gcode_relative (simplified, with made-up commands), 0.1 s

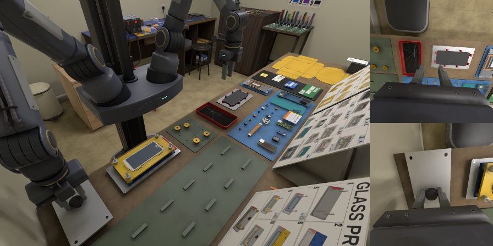R 387 -431 53, 0 0 -100, -2 100 0, 31. L 349 300 172, 0 0 -100, 1 100 0, 35. Base. Camera 755 -377 533, -54 54 -65, 70 72 1

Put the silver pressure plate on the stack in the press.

T1 G91 G1 X-0.4 Y9.4 Z16.3 A-0.1 B-0.1 C3.5 S22.2
